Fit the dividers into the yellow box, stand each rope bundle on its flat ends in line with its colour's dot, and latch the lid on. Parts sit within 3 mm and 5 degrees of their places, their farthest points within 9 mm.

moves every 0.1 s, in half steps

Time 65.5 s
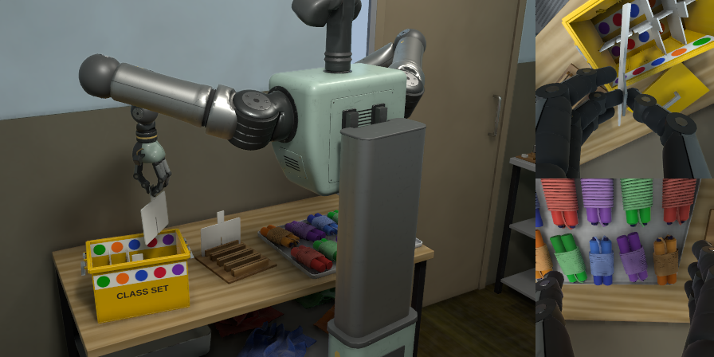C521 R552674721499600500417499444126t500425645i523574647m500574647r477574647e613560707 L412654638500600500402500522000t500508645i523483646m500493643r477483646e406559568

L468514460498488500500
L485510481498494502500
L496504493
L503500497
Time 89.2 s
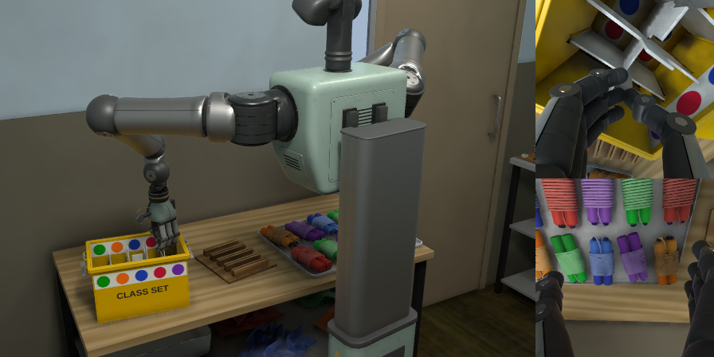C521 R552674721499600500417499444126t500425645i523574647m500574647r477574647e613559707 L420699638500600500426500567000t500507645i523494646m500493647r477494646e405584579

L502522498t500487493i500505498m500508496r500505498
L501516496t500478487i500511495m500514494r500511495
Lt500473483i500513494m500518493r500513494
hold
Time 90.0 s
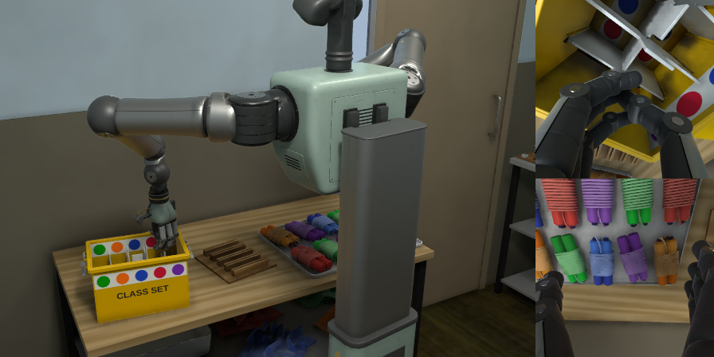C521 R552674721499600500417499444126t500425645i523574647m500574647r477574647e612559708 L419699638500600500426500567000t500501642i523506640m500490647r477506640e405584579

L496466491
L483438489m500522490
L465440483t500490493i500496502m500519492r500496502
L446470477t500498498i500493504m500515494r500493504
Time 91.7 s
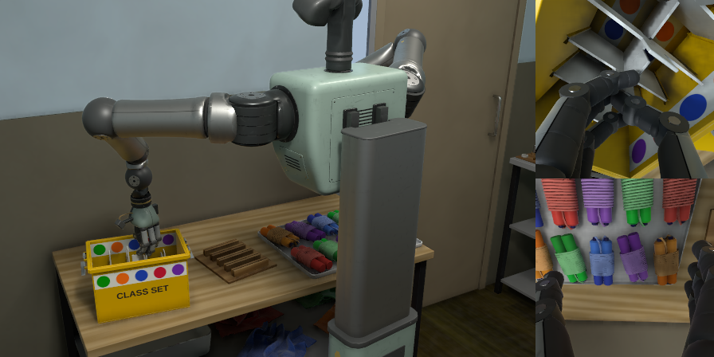C521 R552674722499600500417499444126t500425645i523574647m500574647r477574647e613559707 L407701633501600500426500567000t500495639i523505641m500488649r477507640e404584574

L492458494t500492495i500498501m500520492r500496502
L482434492t500495497i500495502m500519492r500495502
L464440486r500496502
L446472479t500492495i500498501m500520492r500499501
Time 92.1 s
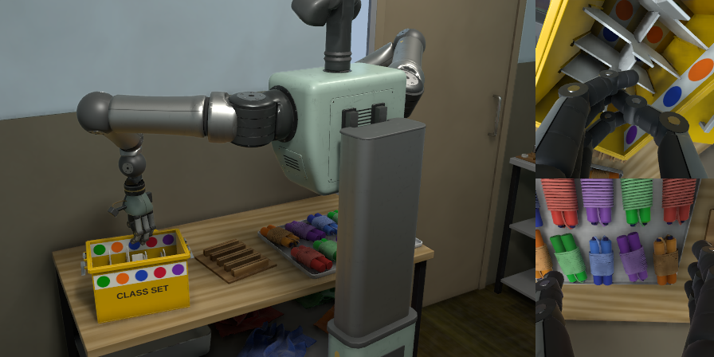C521 R552674721499600500417499444126t500425645i523574647m500574647r477574647e613559707 L403690632500600500426500567000t500496640i523503642m500488649r477503642e403579568

L446508479t500490494i500501500m500520491r500501500
L464538488
L484550493t500495497i500499501m500517493r500498501
L498548498500500502500t500501500i500495502m500513495r500495502e503518522
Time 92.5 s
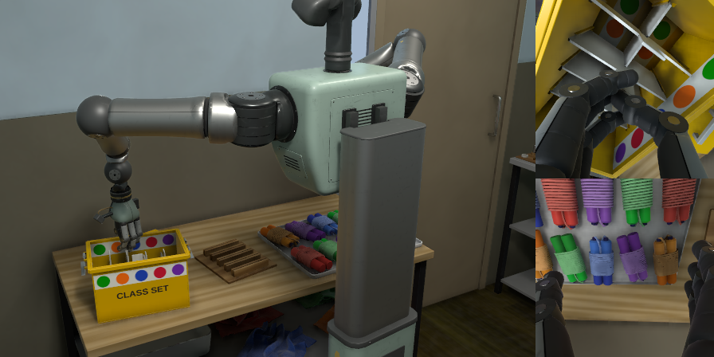C521 R552674721499600500417499444126t500425645i523574647m500574647r477574647e613559707 L395695629501600500426501567000t500495640i523503642m500488649r477503642e403582568

L502538498t500501500m500514495
L499528496t500491494i500502499m500520492r500502499
L498516498t500484489i500508496m500524489r500508496
hold
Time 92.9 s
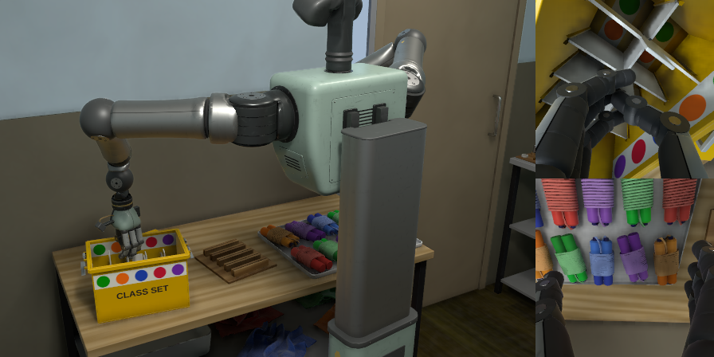C521 R552674721499600500417499444126t500425645i523574647m500574647r477574647e613560707 L395701629500600500425500567000t500496639i523501643m500488649r477501643e404584571

L499506496t500486491i500504497r500504497
Lt500485491i500502499m500526489r500502499
hold
L501496496
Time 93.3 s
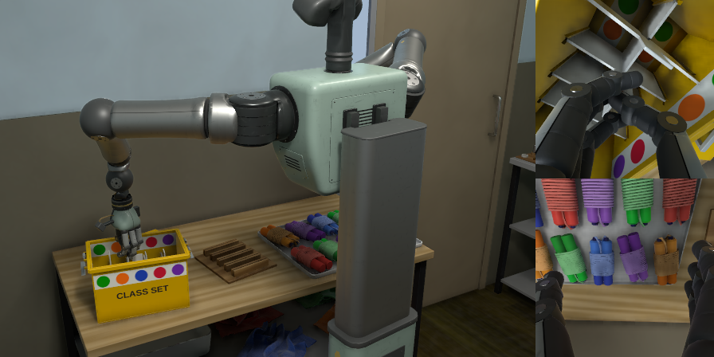C521 R552674722499600500417499444126t500425645i523574647m500574647r477574647e613560707 L394701630500600500425500567000t500493639i523507640m500486650r477507640e404584571

L501480494t500486490m500528488
L492456494t500512506i500487507m500510497r500487507
L482434492
L466442485i500490505r500490505
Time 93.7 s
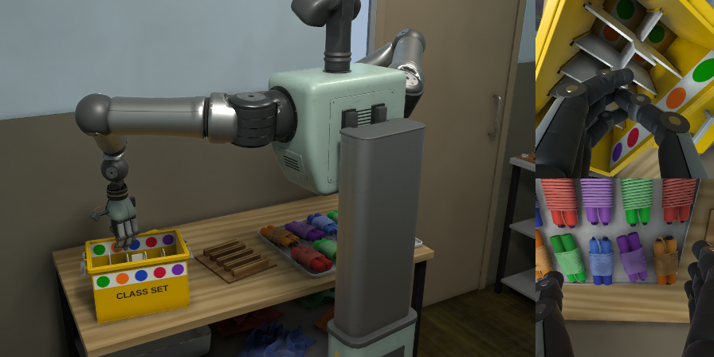C521 R552674721499600500417499444126t500425645i523574647m500574647r477574647e613560707 L391691628500600500426500567000t500500643i523497646m500489650r477497646e403580567

L448472479t500507503r500496502
L449510481m500507497
L466538487e499530513
L485548495t500494497i500503499m500509496r500503499
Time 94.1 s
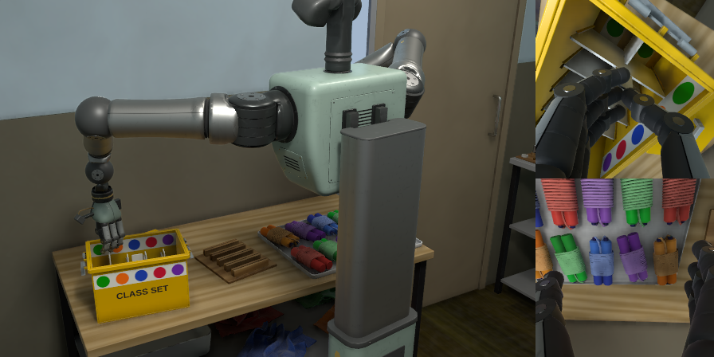C521 R552674721499600500417499444126t500425645i523574647m500574647r477574647e613560707 L382695625501600500425501567000t500506645i523496646m500492648r477495647e403582566

L497546497t500492496i500504498m500509496r500504498
L502538498t500493497i500503499
L503526497t500497499i500499500m500507497r500500499
L503518497t500500499i500498501m500504499r500498501
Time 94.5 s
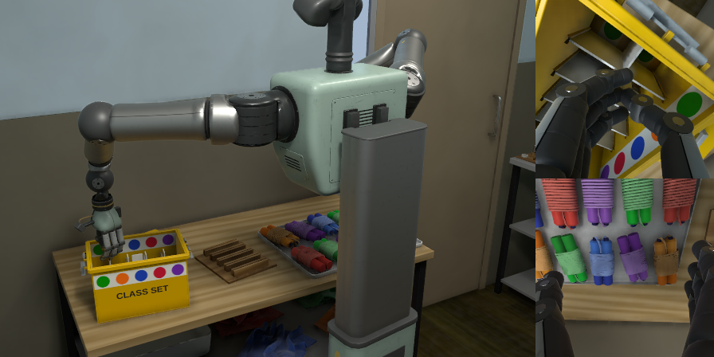C521 R552674721499600500417499444126t500425645i523574647m500574647r477574647e613560707 L382699625500600500425500567000t500505645i523498645m500492647r477498645e403586568

L501518496t500500499
Lr500499501
Lt500489494i500505498m500509497r500505498
Lt500479487i500510495m500514494r500511495
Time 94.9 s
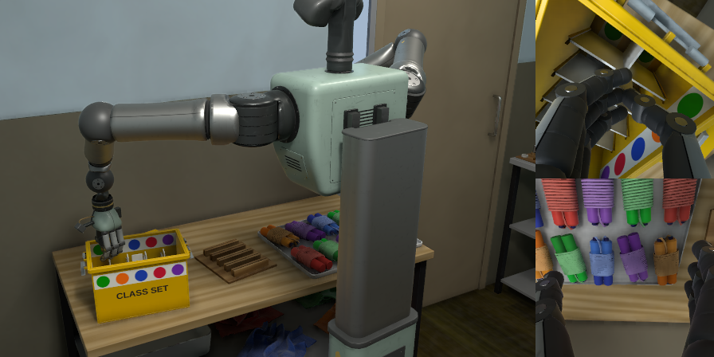C521 R552674721499600500417499444126t500425645i523574647m500574647r477574647e612560707 L382700625500600500425500567000t500505643i523499645m500493646r477499645e403586568

L508512500t500474483i500513493m500517492r500513493
L524504505t500476485i500509495m500518493r500509495
L548492512
L574470520t500480487i500501500m500522491r500501500
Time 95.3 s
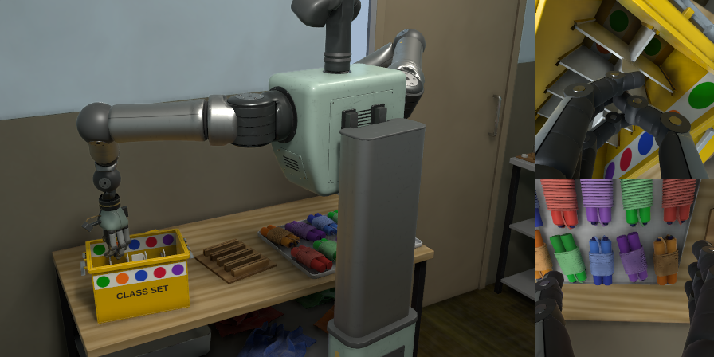C521 R551674722499600500417499444126t500425645i523574647m500574647r477574647e613560707 L388699627500600499425501567000t500496640i523509640m500488649r477509640e403586568

L593450528t500487493i500497502m500521492r500497502
L601446528t500493497i500494503m500518493r500494503e499474515
L599448529t500501500i500492504m500514495r500491504
L595450532t500506503i500490505m500510497r500490505
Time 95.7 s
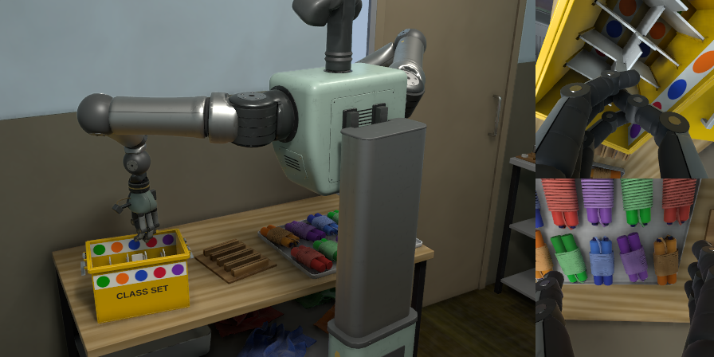C521 R552674721499600500417499444126t500425645i523574647m500574647r477574647e613559707 L409688634499600500426499567000t500498641i523503643m500488649r477503643e403581569

L580460527t500508503i500491504m500508498r500491504
L555472516t500506502
L530484507t500504501i500497501
L513492501500500498500t500502500i500499500r500499500
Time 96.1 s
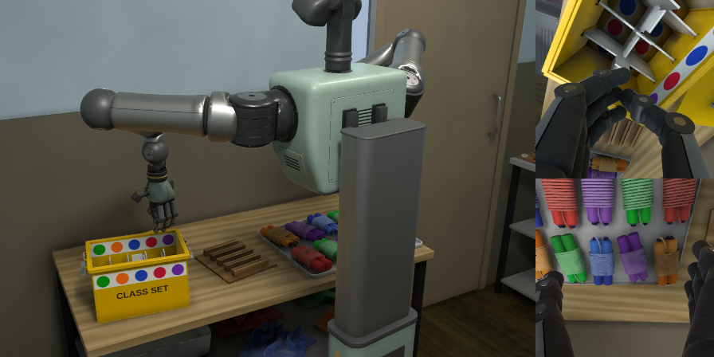C521 R552674722499600500417499444126t500425645i523574647m500574647r477574647e613560707 L419682638500600500426500567000t500504643i523496646m500491649r477496646e404579573

Lt500501500i500501500m500505498r500501500
Li500501500r500501500
hold
B500500505
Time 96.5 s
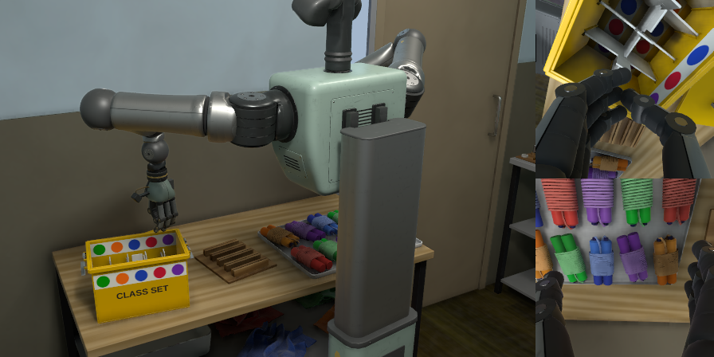C521 R552674721499600500417499444126t500425645i523574647m500574647r477574647e613559707 L419682637500600500425500567000t500505643i523497646m500491649r477497646e404579573

B500500519
B501499535
B501499542
B500499535
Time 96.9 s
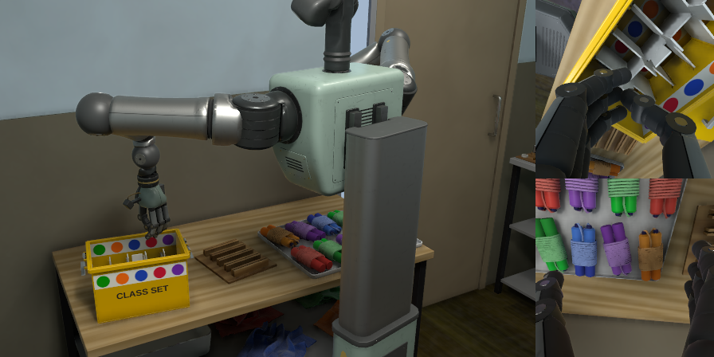C521 R537674721499600500423499436126t500425645i523574647m500574647r477574647e601560713 L414682624500600500419500559000t500505643i523497646m500491649r477497646e405579561

B500500520
hold
hold
hold
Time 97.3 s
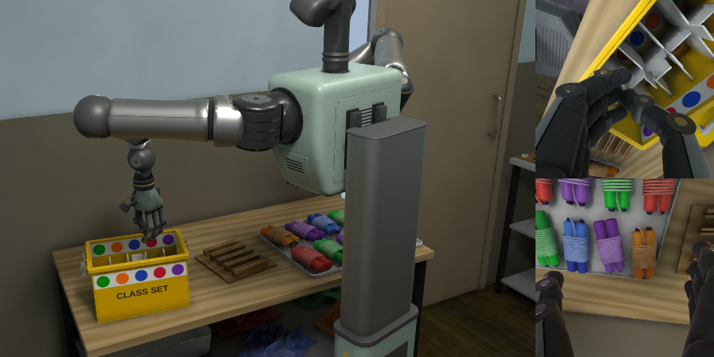C521 R535674721499600500425499434126t500425645i523574647m500574647r477574647e596559715 L413682621500600500418500557000t500505643i523497646m500491649r477497646e406579556

hold
hold
hold
hold
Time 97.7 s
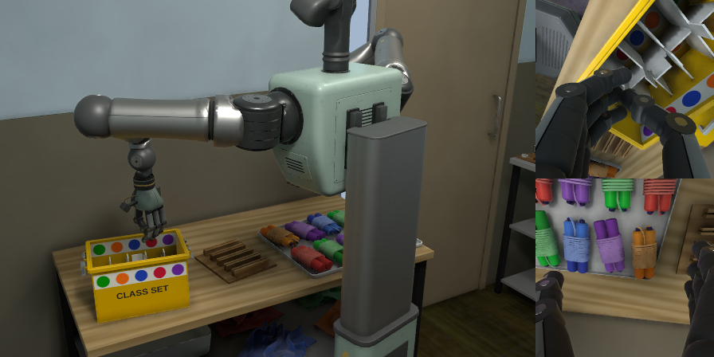C521 R535674721499600500425499434126t500425645i523574647m500574647r477574647e597560715 L413682622500600500418500557000t500505643i523497646m500491649r477497646e406579556

hold
hold
R512500508t500501500i500499500m500499500r500499500e511514502
R523504519t500504500i500496500m500496500r500496500e527528502
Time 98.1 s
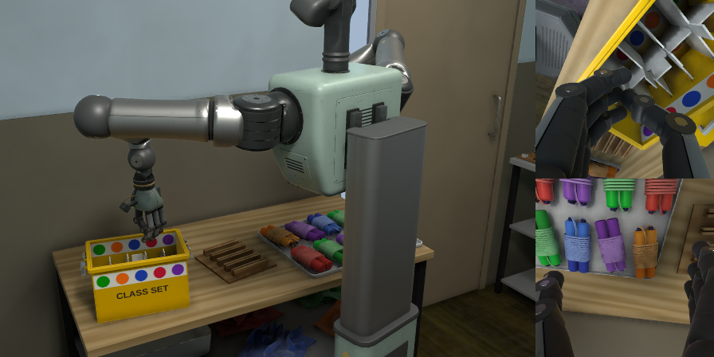C521 R536674722499600500425499434126t500425645i523573647m500573647r477573647e598561715 L413683622500600500418500557000t500505643i523497646m500491649r477497646e406579556

R539514538t500508500i500492500m500492500r500492500e539544501
R553526554500502500500t500510500i500490500m500490500r500490500e549560499
R561540560t500510500i500490500m500490500r500490500e544562496
R566550563500502500500t500508500i500490500m500490500r500490500e540560495
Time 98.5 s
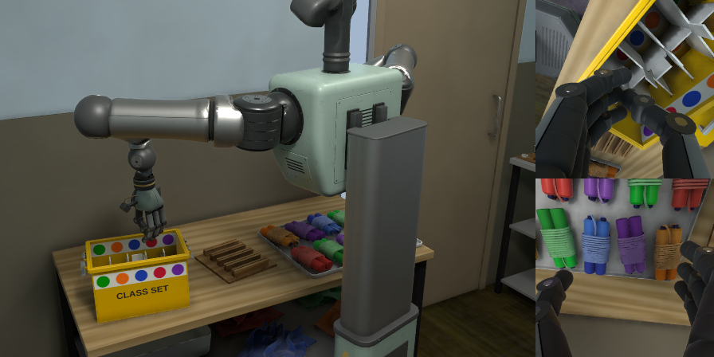C521 R545680733499600500424499435110t500435646i523562647m500562647r477562647e608572714 L413683622500600500418500557000t500505643i523497646m500491649r477497646e406579556

R564552564t500507499i500489499m500489499r500489499e532554495
R561554562502502500500t500506499i500496499m500496499r500496499e516542496
R561558560t500506500i500496500m500496500r500496500e504532499
R556556557502502500500t500502500i500498500m500498500r500498500e493528506
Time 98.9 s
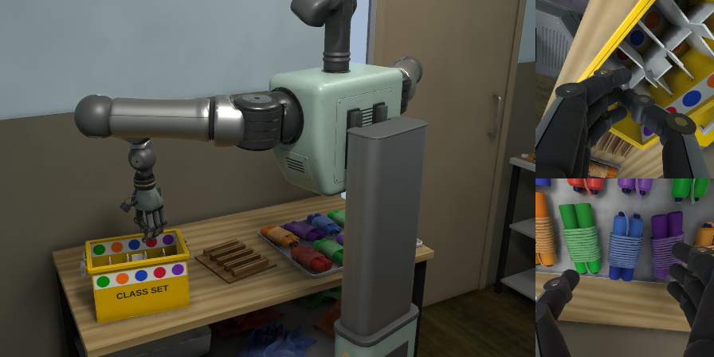C521 R561694749499600500423499436093t500443645i523554646m500554646r477554646e613582713 L413682622500600500418500557000t500505643i523497646m500491649r477497646e406579556

R556560555t500508502i500491501m500491501r500491501e487532505
R554564556500502500500t500499500i500498500m500498500r500498500e477538507
R548566551500504500500t500502499
R542564542t500505499i500499500m500499500r500499500
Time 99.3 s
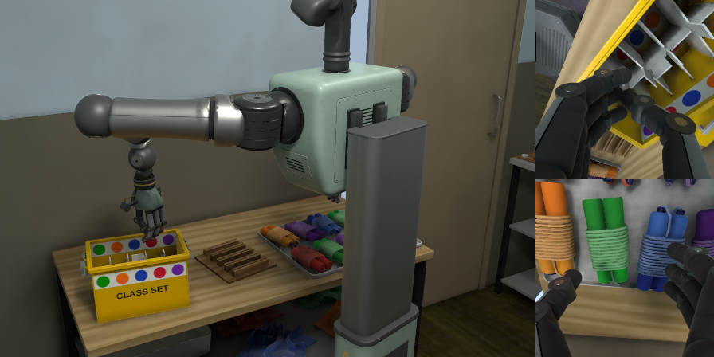C521 R572708761500600499422499438087t500445646i523550647m500550647r477550647e609589714 L414682622500600500418500557000t500505643i523497646m500491649r477497646e406579556

R529550526t500502499i500502500m500502500r500502500
R515530513
R507512505
hold
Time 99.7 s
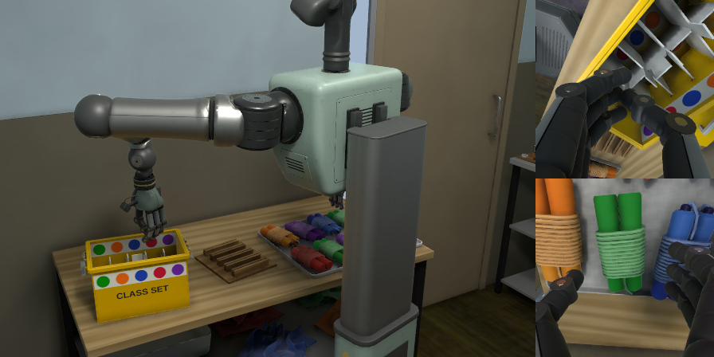C521 R575715764500600499422499438087t500447645i523551647m500551647r477551647e606594715 L414682622500600500418500557000t500505643i523497646m500491649r477497646e406579556

R499498496
hold
R500500498t500502500i500499500m500499500r500499500
R502506500t500503500
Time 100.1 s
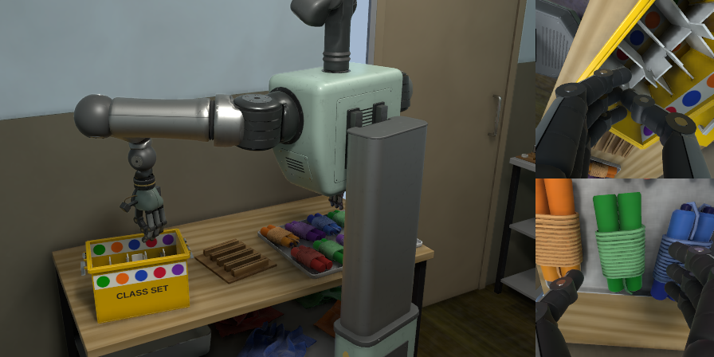C521 R575715764500600500422500438086t500447645i523551647m500551647r477551647e606594715 L413682622500600500418500557000t500505643i523497646m500491649r477497646e406579556

R502518502t500508500i500497500m500497500r500497500
R505536505502502500500t500502500i500498500m500498500r500498500
R506550507t500504500i500498500m500498500r500498500
R505558505t500498500
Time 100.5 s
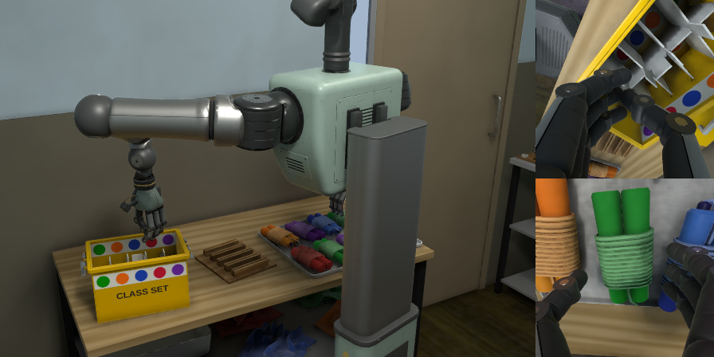C521 R576724766500600500421500438080t500451645i523549647m500549647r477549647e601599715 L414682622500600500418500557000t500505643i523497646m500491649r477497646e406579556

R502554502t500501500i500498500m500498500r500498500
R502546498t500498500i500500499m500500499r500500499
R502536498i500501500m500501500r500501500
R501522496i500501500m500501500r500501500
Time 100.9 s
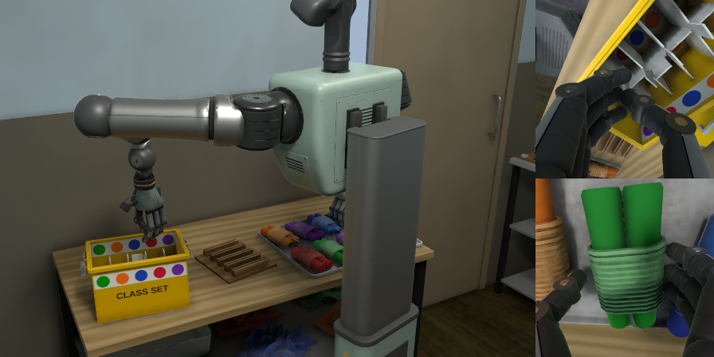C521 R576734766500600500421500438081t500450645i523549646m500549646r477549646e595608714 L413682622500600500418500557000t500505643i523497646m500491649r477497646e406579556

R499510496
R500502498
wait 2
Rt500504500i500496500m500496500r500496500
Rt500505500i500495500m500495500r500495500
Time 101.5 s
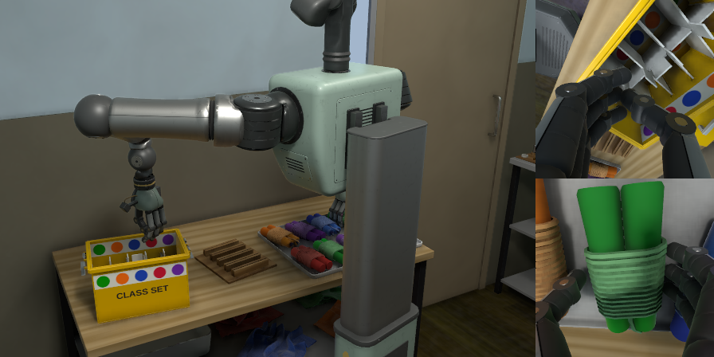C521 R576735766500600500421500438079t500451645i523548647m500548647r477547647e594609714 L413682622500600500418500557000t500505643i523497646m500491649r477497646e406579556

Ri500495500m500495500r500495500
R502498498i500495500m500495500r500495500
Ri500495500m500495500r500495500
Rt500497500i500495500m500495500r500495500
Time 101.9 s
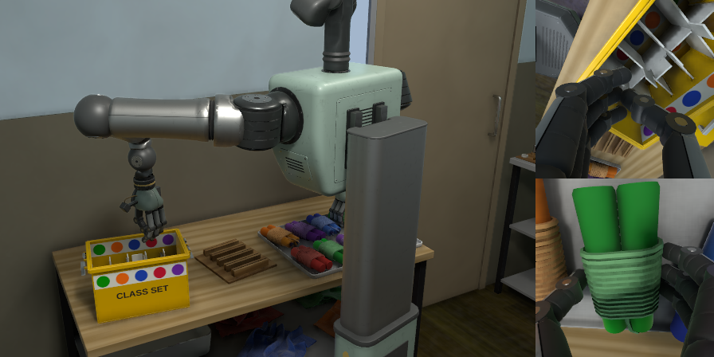C521 R576735766500600500421500438072t500453645i523543647m500543647r477543647e594610714 L413682622500600500418500557000t500505643i523497646m500491649r477497646e406579556

Rt500504500i500498500m500498500r500498500
Rt500518499i500493500m500493500r500493500
Rt500531495i500488499m500488499r500488499
Rt500532493i500485498m500485498r500485498
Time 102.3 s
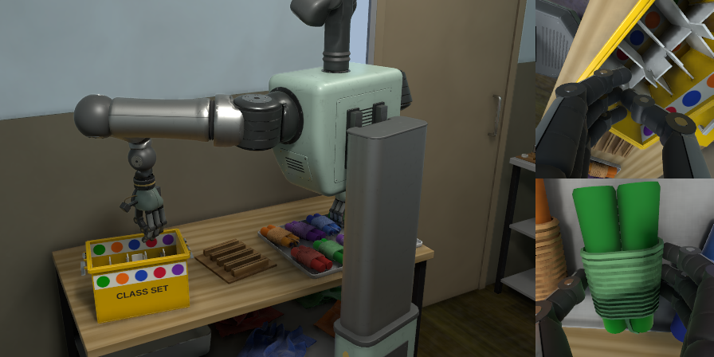C521 R576735766500600500421500438069t500456645i523542647m500542647r477542647e594610714 L413682622500600500418500557000t500505643i523497646m500491649r477497646e406579556

Rt500532493i500481498m500482498r500481498
Rm500481498
Rr500481497
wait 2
R502490498 L502488498500502500500
R499478496 L504476501500504500500
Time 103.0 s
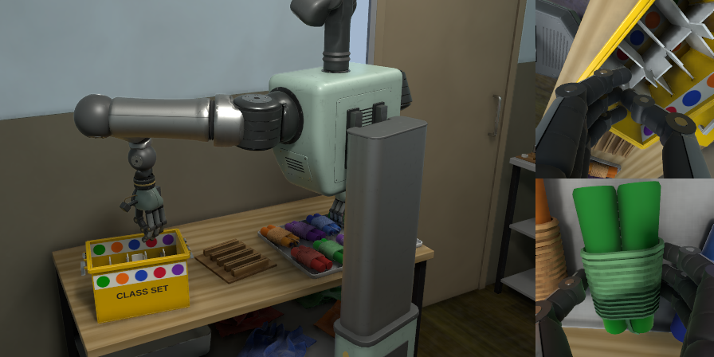C521 R576735766500600500421500438068t500456645i523542647m500542647r477542647e594609714 L414682622500600500418500558000t500505643i523497646m500491649r477497646e406578556

R497458495498498502500 L510456506500506500500
R494440491497496505500 L515440513500510500500
R483432477494490510500 L523432521498512498500e504452528
R468434466491482514500 L531434528498512498500e509442541
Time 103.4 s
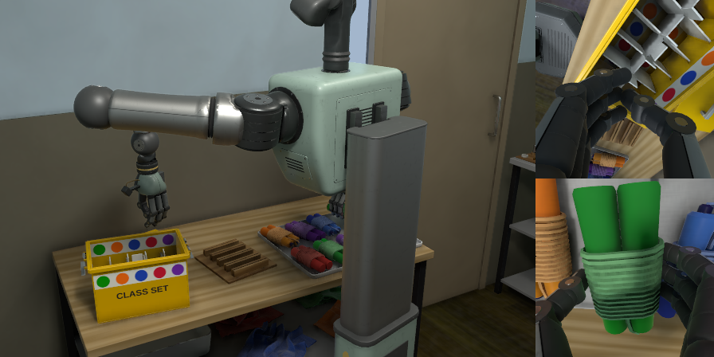C521 R574724764496600498424496435068t500456645i523542647m500542647r477542647e602600715 L417670625501600499422501563000t500505643i523497646m500491649r477497646e406572558

R455442457488478521500e527460502 L537436535498512500500e515438548
R450450450487476523500 L541444536498512498500e515450548
R444452445487474525500 L542446542498512498500e516460552
R442456441487474525500 L545452543500512498500e521458557
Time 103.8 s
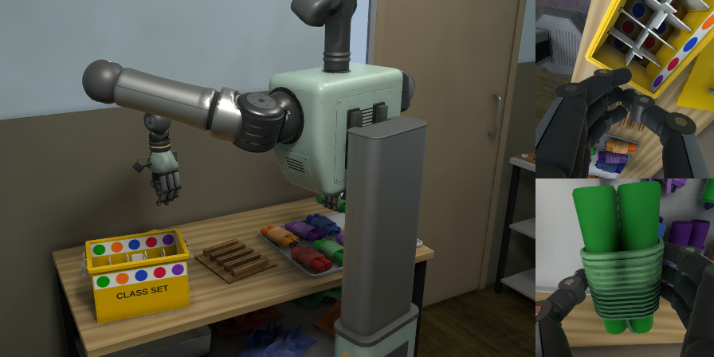C521 R563713754481597487439478424068t500456645i523542647m500542647r477542647e609593714 L425658634501600498428502570000t500505643i523497646m500491649r477497646e410560568

R440460442490474527500 L547456545500512498500e528450559
R438462442490474529500 L549458546500512498500e528460559
R441464440490476529500 L550460548500512498500m500504498e528474559
R442464441492476528500 L550464548500512498500e530476559
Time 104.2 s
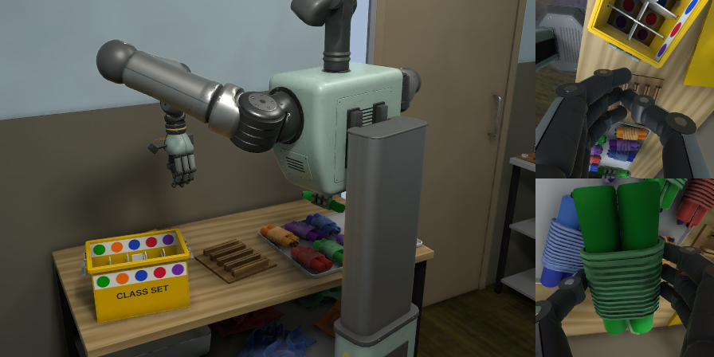C521 R549705741465590475461462416068t500456645i523542647m500542647r477542647e613590713 L435648645501600497435503576000t500505643i523497646m500491649r477497646e415551580

R437464440494476530500 L552466550500512498500e538466561
R437466440495478532500 L550468550500512498500e545464562
R441468440495480532500 L552472550500512498500e542476560
R439468440497480531500 L554472549500512498500
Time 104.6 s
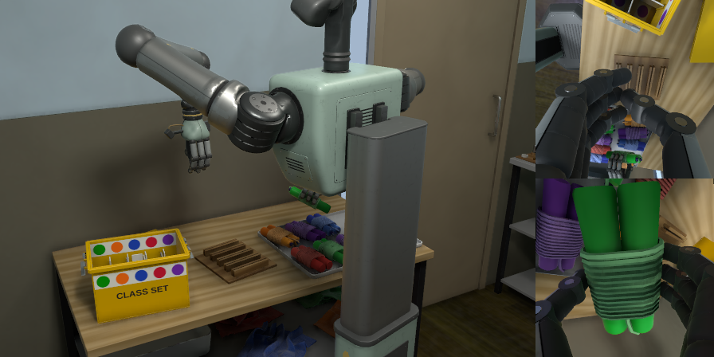C521 R536698728451580465486453413068t500456645i523542647m500542647r477542646e616591711 L447642656502600496442505581000t500505643i523497646m500491649r477497646e424544592

R437468438497480533500 L553474552500512498500
R437468438497480533500 L553478552500512498500
R439468440499482533500 L553484552500512498500
R437470440502482534500 L552488550500512500500
